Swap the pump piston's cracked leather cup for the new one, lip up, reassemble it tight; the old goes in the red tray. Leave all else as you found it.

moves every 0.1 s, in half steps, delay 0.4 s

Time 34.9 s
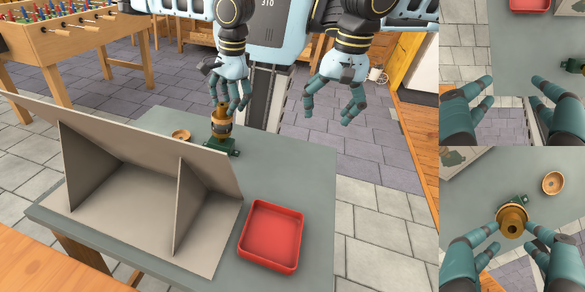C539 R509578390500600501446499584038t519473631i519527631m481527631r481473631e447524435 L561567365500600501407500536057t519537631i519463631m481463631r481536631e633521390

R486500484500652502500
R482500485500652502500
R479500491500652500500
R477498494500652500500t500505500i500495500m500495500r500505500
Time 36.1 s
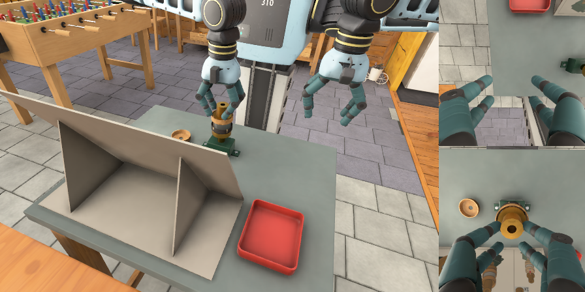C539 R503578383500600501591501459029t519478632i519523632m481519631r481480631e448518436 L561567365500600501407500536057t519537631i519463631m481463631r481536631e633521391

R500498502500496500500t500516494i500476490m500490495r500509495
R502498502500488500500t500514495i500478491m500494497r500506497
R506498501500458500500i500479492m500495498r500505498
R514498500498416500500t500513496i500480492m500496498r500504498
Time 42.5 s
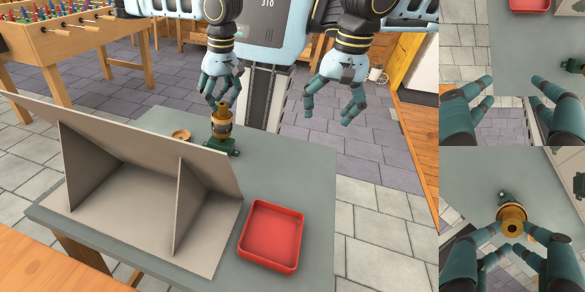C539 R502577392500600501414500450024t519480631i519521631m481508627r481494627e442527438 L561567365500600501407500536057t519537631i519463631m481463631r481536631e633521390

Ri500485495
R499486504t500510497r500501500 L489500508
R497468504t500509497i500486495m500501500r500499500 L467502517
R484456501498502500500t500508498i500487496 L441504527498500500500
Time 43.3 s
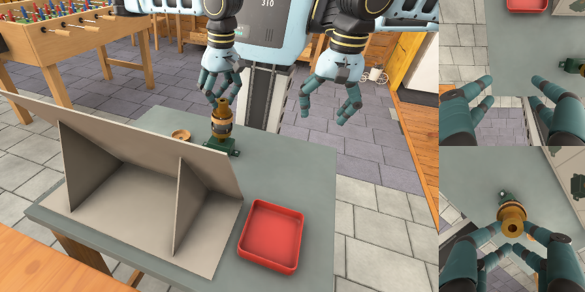C539 R502573392500600501414500449024t519481631i519521631m481508627r481493627e442526438 L559567367500600501407500536057t519537631i519463631m481463631r481536631e632520390

R382532501500520500500t500507498i500489497m500501501 L384512552e390464466
R388552502500520500500m500502501r500498501 L384512552
R394566501500518500500i500490497 L384512552
R398576502500518502500t500506498m500502500 L385512550
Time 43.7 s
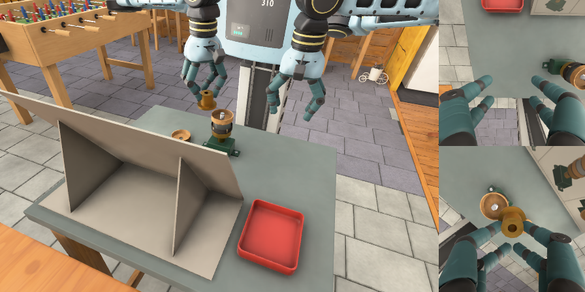C539 R488570391500600501410500457025t519480631i519521631m481509628r481492628e434525445 L539569374501600500407501536057t519537631i519463631m481463631r481536631e615512380

R398578502500518502500 L389512549499502504500
R407582501500516502500r500499500 L404516541
R419588501498514502500 L430520531
R443592503498510502500t500507498i500488496m500499500r500501499e489528520 L458518520
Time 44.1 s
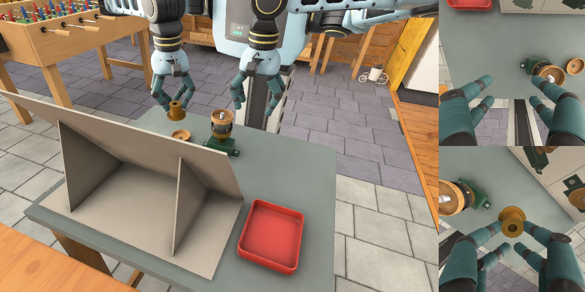C539 R471578391501600501406501466025t519480631i519522632m481511629r481490629e427528451 L522571381501600500407501536057t519537631i519463631m481463631r481536631e600509377

R469584501t500508498i500487496m500498500r500502499e496528510 Le477500502
R489568502i500486495m500497499
R500548502 L502500502
R504528503i500487496m500499500
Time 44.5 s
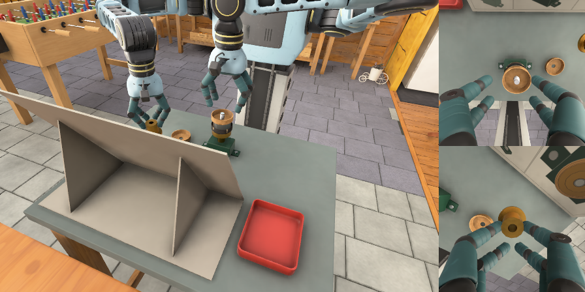C539 R456593391500600501403501475025t519480631i519522632m481512629r481490629e423535458 L506574387501600500407501537057t519537631i519463631m481463631r481536631e582508376

Ri500489496m500501500
Rt500507498i500489497r500499501
R502500502i500490497m500502501
Rr500498501
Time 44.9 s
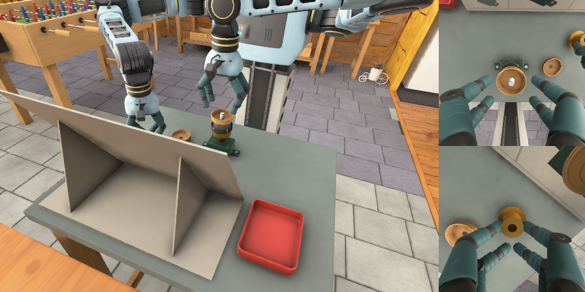C539 R453605391500600501403500477025t519480632i519521631m481510628r481491628e422539460 L505575388500600500407500537057t519537631i519463631m481463631r481536631e580508376

Rt500506498
Rm500501500
hold
L502500500
Rt500507498i501489497m500499500r500501500 L504500499
Ri501488496m500498499r500502499
Rt500508498
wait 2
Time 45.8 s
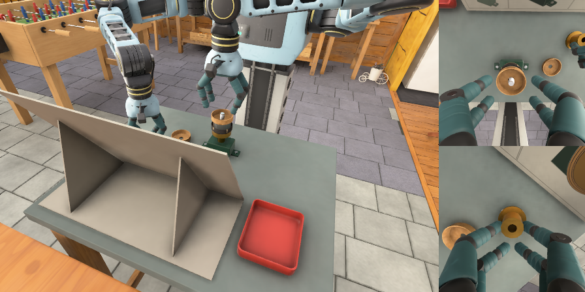C539 R453606391500600500403500477025t519480631i519521631m481512629r481489629e422540460 L505575388500600499407500537057t519537631i519463631m481463631r481536631e580508376

R502500500t500504499i500494498 L502516502
Rt500499500i500499500r500499500 L502534502
Rt500498500i500502500m500503500r500497500 L502546502
Rt500496500i500504500m500505501r500495501 L502544502t500494500i500506500m500506500r500494500
Rt500492500i500508500m500512502r500487502 L502530502t500497500i500504500m500504500r500496500
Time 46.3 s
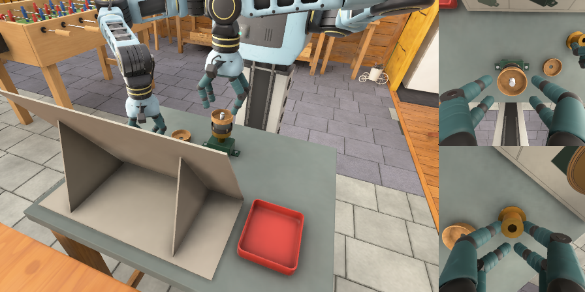C539 R453606391500600500403500477025t519480631i519521631m481510628r481491628e422540460 L505575387500600499407500537057t519537631i519463631m481463631r481536631e580508376

R502496502500502500500t500498500i500502500m500506502r500492502 L502514502500498500500t500490499i500515498m500515498r500485498
R502484502t500489500i500511500m500517502r500482502 L502504502t500495500i500505500m500505500r500495500
R502466502t500490500m500517502r500482502 Lt500495500i500504500m500504500r500495500
R502448502m500516501r500484501 Lt500495499i500508499m500508499r500491499
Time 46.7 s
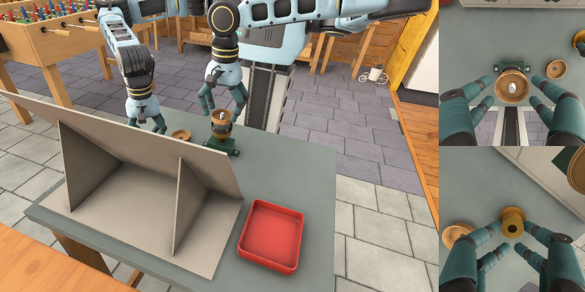C539 R453606391500600500403500477029t519478631i519524631m481512628r481489628e422540460 L505582388500600500407500537056t519536631i519464631m481464631r481536631e579511375

R502438500500498500500 Lt500487497i500522494m500522494r500478494
R502444500 Lt500479494i500533488m500533488r500468488
R502456500 Lt500481494i500531489m500531489r500470489
R502474502 Lt500483495i500528490m500527490r500472490
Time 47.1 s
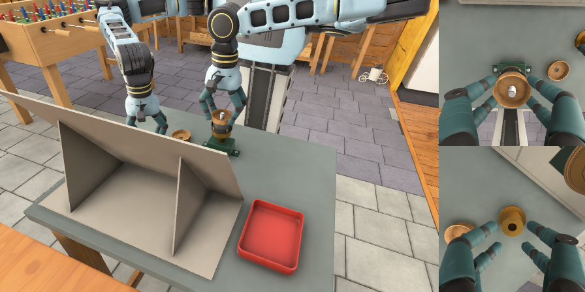C539 R453603391500600500403500477051t519466632i519534631m481529631r481470631e422538460 L505584388500600500407500536043t519530631i519470631m481470631r481530631e579512375

Rm500501500 Lt499485496i500525492m500525492r500475492
Lt499486497i500523493m500523493r500477493
Lt499487496i500522493m500522493r500478493
Lt499488497i500521494m500521494
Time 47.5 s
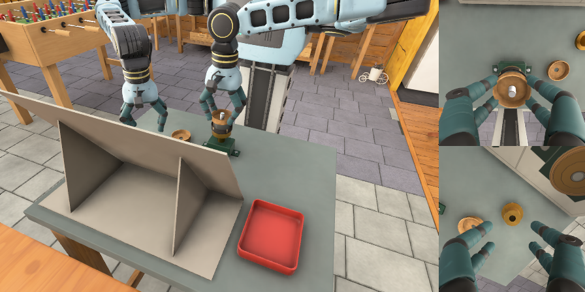C539 R453595391500600500403500477056t519464632i519536631m481536631r481464631e422535460 L505584388500600500407500536039t519528630i519472631m481473631r481528631e579512375

Lm500520494r500479494
hold
R502498500 Lm500521494
R502498498
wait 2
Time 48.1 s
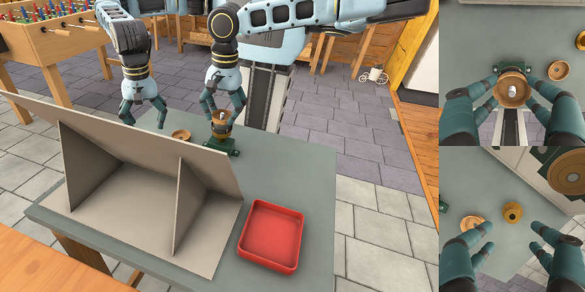C539 R453593391500600500403500477056t519464632i519536631m481536631r481464631e422535460 L505584388500600500407500536040t519528630i519472631m481472631r481528631e579512375

hold
L502480502
L502460500
L502444498
L505440493
L517452470
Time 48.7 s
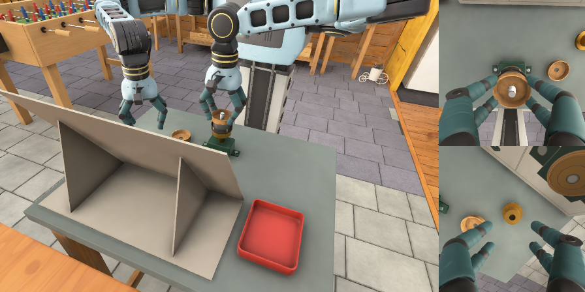C539 R453593390500600500403500477056t519464632i519536631m481536631r481464631e422535460 L505584388500600500407500536040t519528630i519472631m481472631r481528631e579512375

L531468444
L543488418
L552508403e552516494
L549538407500502500500e544524493
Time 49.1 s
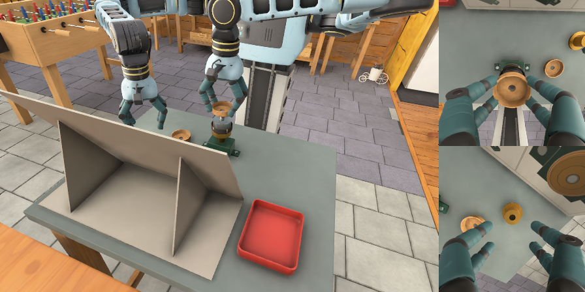C539 R453593390500600500403500477056t519464632i519536631m481536631r481464631e422535460 L505576387500600500407500536040t519528630i519472631m481472631r481528631e580509375

L543568420
L534592439
R502500502 L526608451
L520616465
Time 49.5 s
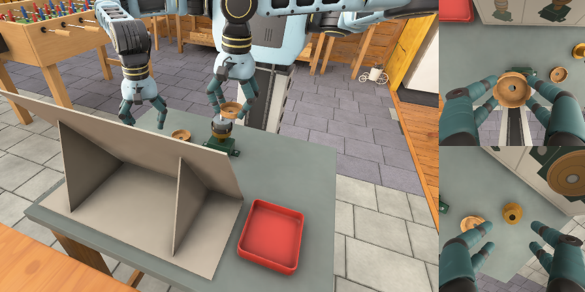C539 R453593390500600500403500477056t519464632i519536631m481536631r481464631e422535460 L511573375500600500407500536040t519528630i519472631m481472631r481528631e588510375

L514616476
L510604487
L505584497
L502560502
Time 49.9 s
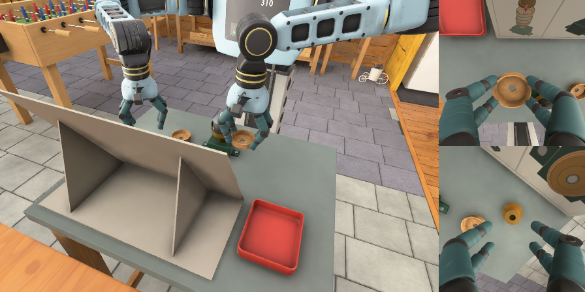C539 R453593390500600500403500477056t519464632i519536631m481536631r481464631e422535460 L518587363500600501407500537040t519528630i519472631m481472631r481528631e592516373

L499540504
L499522504
L500510502
hold
